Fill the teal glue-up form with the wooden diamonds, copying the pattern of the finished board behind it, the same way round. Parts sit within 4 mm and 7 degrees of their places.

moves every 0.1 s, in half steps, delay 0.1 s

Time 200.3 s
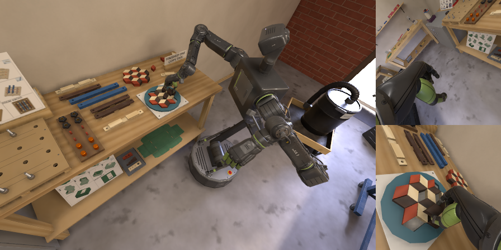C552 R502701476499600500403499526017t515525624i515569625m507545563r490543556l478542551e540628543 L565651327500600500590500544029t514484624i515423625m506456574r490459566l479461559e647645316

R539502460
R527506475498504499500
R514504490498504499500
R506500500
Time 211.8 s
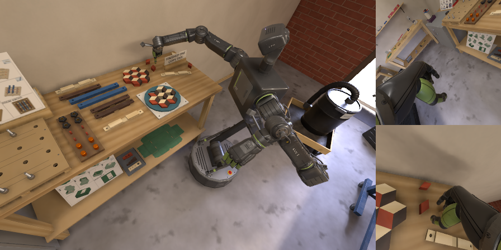C552 R465694555500600500483500598026t515519624i515575625m506544574r490540566l479539560e543631549 L565651328500600500590500544029t514484624i515423625m506456574r490459566l479461559e647645316

hold
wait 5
R503498503
hold
hold
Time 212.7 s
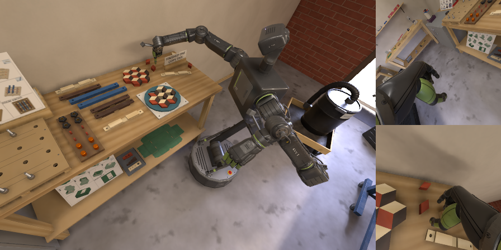C552 R465694555500600500483500599029t515516624i515577625m506544574r490540566l479539560e543631549 L565651328500600500590500544029t514484624i515423625m506457574r490459566l479461559e647645316

hold
R499502504501490498500
R496504507502480494500
R492506512502474492500
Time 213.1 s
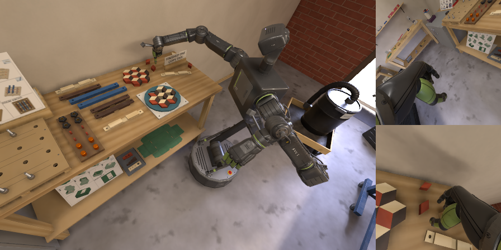C552 R464695556502600501476499597029t515516624i515577625m506544574r490540566l479539560e544631549 L565651328500600500590500544029t514484624i515423625m506457574r490459566l479461559e647645316

R489506515503468490500
R486506519503464490500
R485508523505464491500
R484508524505464491500
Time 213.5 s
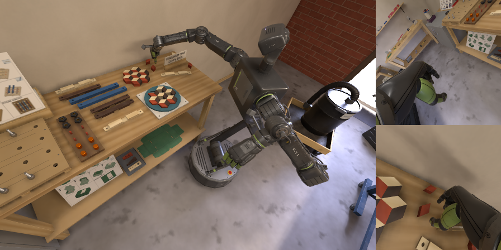C552 R461697560508600505452500588029t515516624i515577625m506544574r490540566l479539560e544633550 L565651328500600500590500544029t514484624i515423625m506456574r490459566l479461559e647645316

R484508524504464493500
R484508524506464494500
R484510524509464492500
R483510522509464492500e499502496
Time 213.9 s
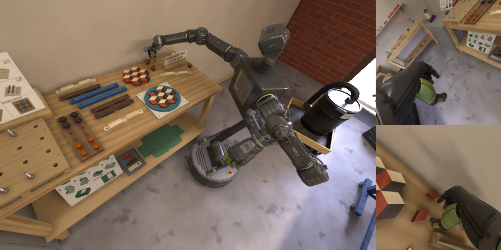C552 R458699565512599511433500574029t515516624i515577625m506544574r490540566l479539560e545634551 L565651328500600500590500544029t514484624i515423625m506457574r490459566l479461559e647645316

R483510522508464494500
R485508523508464494500
R487510523508464494500
R487510523507464496500
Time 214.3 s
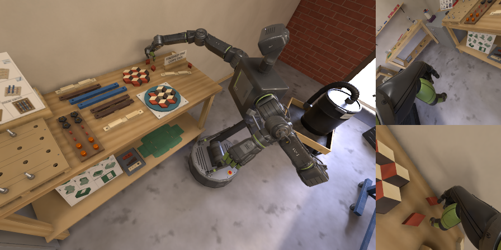C552 R453702570513597522414500550029t515516624i515577625m506544574r490540566l479539560e544637551 L565651328500600500590500544029t514484624i515423625m506457574r490459566l479461559e647645316

R487510523509464497500
R487510523509464497500
R485508523509464497500
R485508523511464497500
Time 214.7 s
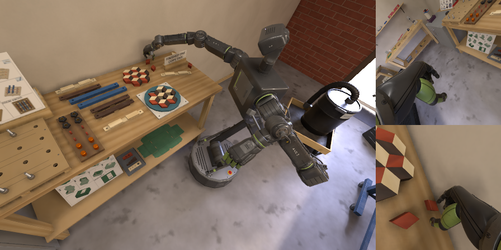C552 R450704575509595529404500529029t515516624i515577625m506544574r490540566l479539560e544639551 L565651328500600500590500544029t514484624i515423625m506457574r490459566l479461559e647645316

R487508521511464499500
R490508520511464499500
R492506519511464499500
R495506511510468501500
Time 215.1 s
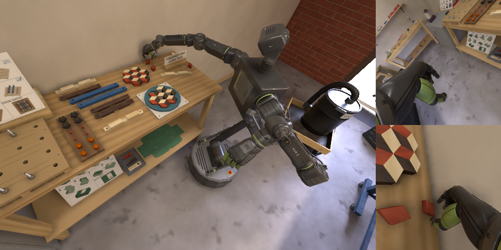C552 R446706580500592539400500499029t515516624i515577625m506544574r490540566l479539560e544645550 L565651328500600500590500544029t514484624i515423625m506457574r490459566l479461559e647645316

R498504508508476500500
R501500504504488501500
hold
R502498501500498500500
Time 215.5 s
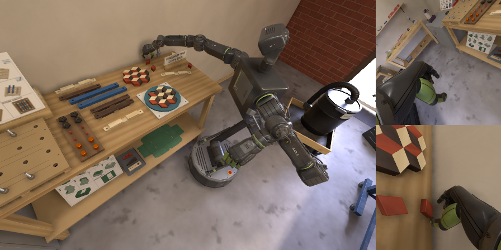C552 R446707581495591542401500488029t515516624i515577625m506544574r490540566l479539560e544646551 L565651328500600500590500544029t514484624i515423625m506456574r490459566l479461559e647645316

hold
hold
hold
R502496499
hold
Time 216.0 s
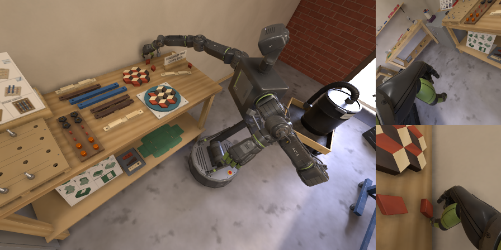C552 R446707581494591542401500487029t515516624i515577625m506544574r490540566l479539560e544646551 L565651328500600500590500544029t514484624i515423625m506457574r490459566l479461559e647645316

hold
hold
R501508496
R500518492t500502500
R502524492t500506499i500495499m500500499r500500499l500500499
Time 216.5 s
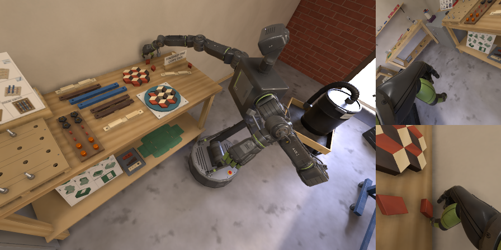C552 R446709581494591542401500487029t515516624i515577625m506544574r490540566l479539560e544647550 L565651328500600500590500544029t514484624i515423625m506457574r490459566l479461559e647645316

R502524499t500505500i500495500m499500500r500501500l500500499
R502516501t500504500i500493500r500500501l500501500
R502508501t500503500i500496500m500500501r500500501l500500501
Rt500503500i500495500
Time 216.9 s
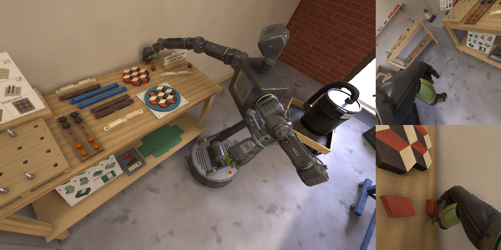C552 R446713580495591542401500487021t515522624i515571625m506543574r490540566l479539559e543650549 L565651328500600500590500544029t514484624i515423625m506456574r490459566l479461559e647645316

Rt500503500i500496500
Rt500501500i500499500
Rt500506499i500494499m500500498r500500498l500500498
R502496499t500511498i501489497m500500497r500500497l501500497
R502484499t501512498i502488497m500500497r500500497
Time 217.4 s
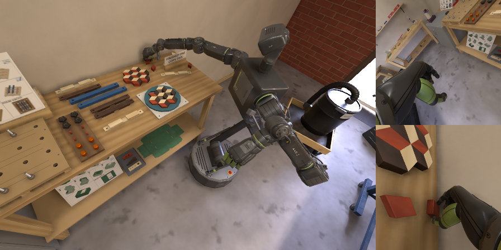C552 R446713580494591542401500487018t515524624i515569625m506543573r490540565l479539558e543650549 L565651328500600500590500544029t514484624i515423625m506457574r490459566l479461559e647645316

R502468499500502500500t501513497i502487497m500500497r500500497l501501497
R504452493500508500500m500500497r500500497e505462510
R507446483500516500500t501513497m500500497r500500497l500500498
R512456466498526499500m500500497r500500497l500500498
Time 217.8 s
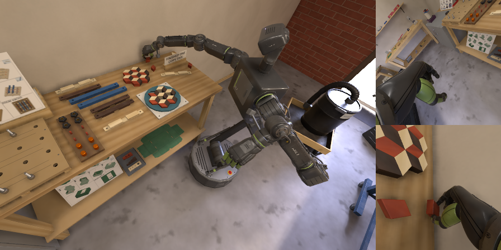C552 R446706579496591542400500491017t515524624i516568625m506543569r490540562l479540555e544645551 L565650328500600500590500544029t514484624i515423625m506457574r490459566l479461559e647645316

R518476447498532499500
R526486428500536500500m500500497r500501497l500501498
R529494417500536500500
R531496411500536500500m500500497l500501498
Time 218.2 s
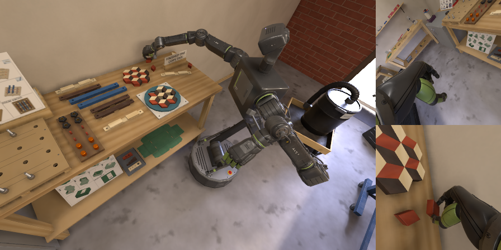C552 R451702564508591541402500518017t515524624i516568625m506544565r490541558l479540553e545636552 L565651328500600500590500544029t514484624i515423625m506457574r490459566l479461559e647645317

R532498409500536500500m500501498r499501498e478480470
R532498409500536500500
R531498411500536500500
R531498411498536499500m500501499r500502499l500501499
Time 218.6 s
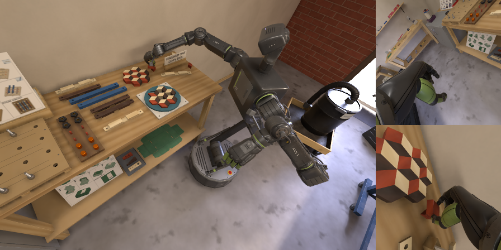C552 R458701548517590539408500540017t515524624i516568625m506544563r490542556l478541551e542633547 L565651328500600500590500544029t514484624i515423625m506457574r490459566l479461559e647645316

R533498412498536499500
R533498412500536500500e467496442
R533498412500536500500e469498438
R531496413498536499500e471502437
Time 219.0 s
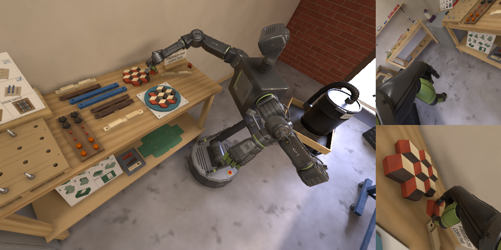C552 R465701528526591533422499563018t515524624i516568625m506545562r490543556l478542551e536633537 L565651328500600500590500544029t514484624i515423625m506457574r490459566l479461559e647645317

R532498414498536499500e474504436
R532498414500536500500e475510432
R532500416501536498500e481512432
R532498416498534499500e480512429
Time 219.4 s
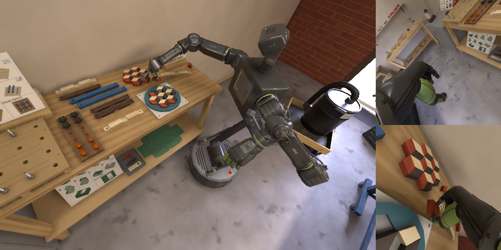C552 R472701509534591525442500581018t515524624i516568625m506545562r490543556l478542551e530634524 L565651327500600500590500544029t514484624i515423625m506457574r490459566l479461559e647645316

R531498418498534499500
R530498428500536500500
R527498439500534500500
R519500458498528499500e494508450
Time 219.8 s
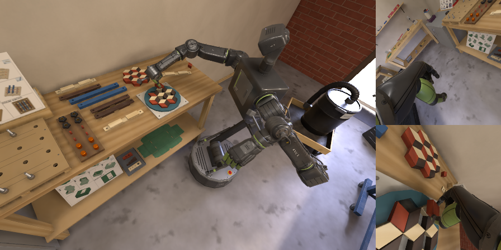C552 R480701490540591514467500595018t515524624i516568625m506545562r490543556l478542551e527637507 L565651327500600500590500544029t514484624i515423625m506457574r490459566l479461559e647645317

R512502474498522499500e498498460
R505500489500514500500
hold
hold
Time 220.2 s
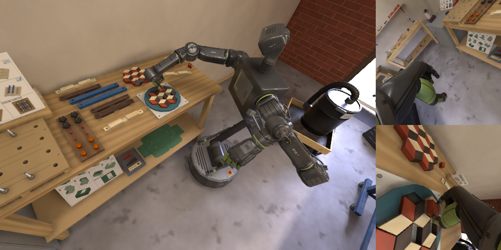C552 R481702486541591509478500598018t515524624i516568625m506545562r490543556l478542551e526637502 L565651327500600500590500544029t514484624i515423625m506457574r490459566l479461559e647645316

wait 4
R501498504
hold
hold
hold
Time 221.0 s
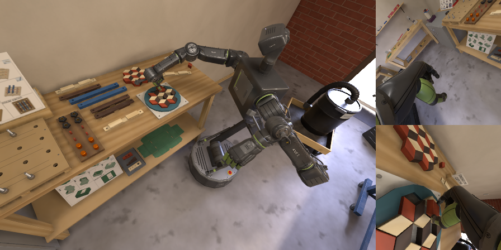C552 R481702486542591509478500598018t515524624i516568625m506545562r490543556l478542551e526637502 L565651327500600500590500544029t514484624i515423625m506457574r490459566l479461559e647645317

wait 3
R503504505499500498500
R504508507495502496500t502513497
R505512506
R503512505
R501514502
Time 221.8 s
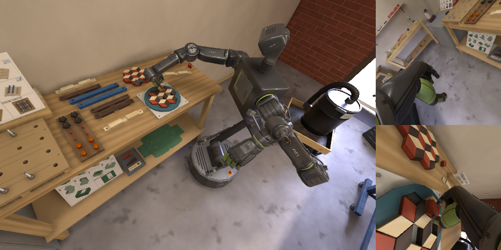C552 R481704487543590507479503598018t516524624i516568625m506545562r490543556l478542551e526639502 L565651327500600500590500544029t514484624i515423625m506457574r490459566l479461559e647645317

R502514501500498500500
R502512501
R502506501
R503502503
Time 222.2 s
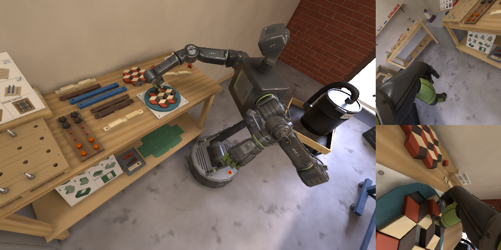C552 R481707487543590507478503598018t516524624i516568625m506545562r490543556l478542551e526641502 L565651327500600500590500544029t514484624i515423625m506457574r490459566l479461559e647645317

hold
R501498502
hold
hold
Rt501510498i501491498
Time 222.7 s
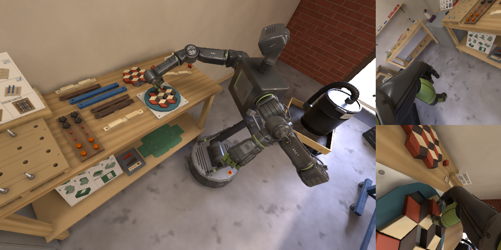C552 R481707487543590507478503598018t516524624i516568625m506545562r490543556l478542551e526641502 L565651327500600500590500544029t514484624i515423625m506456574r490459566l479461559e647645317

Rt500503499i500497499
Rt500499500i500501500
Rt500497500i500503500
Rt500495500i500505500
Ri500505500m500499505r500498504l500498504
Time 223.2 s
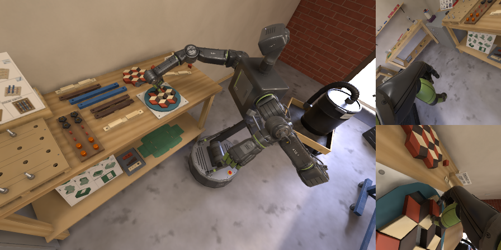C552 R481707487543590507478503598021t516522624i515571625m506545562r490543556l478542551e526641502 L565651327500600500590500544029t514484624i515423625m506457574r490459566l479461559e647645317

Rt499497500m500498507l500499503
Rm500498507r500498507l501498506
Rm500500506r500500504l500500503
Rm500500505r500500504l500500503
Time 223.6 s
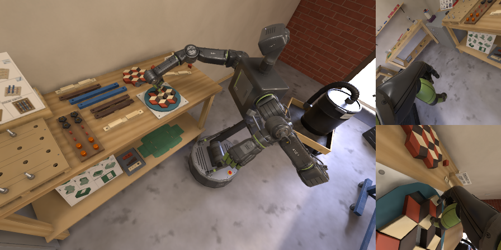C552 R481707487543590507478503598026t515518624i515575625m506543570r490541562l478540556e526641502 L565651327500600500590500544029t514484624i515423625m506456574r490459566l479461559e647645317

Rl500500502
Rr500500502
Rr500500502
R501496502t500498500i500502500l501500501
R501486502r500499501
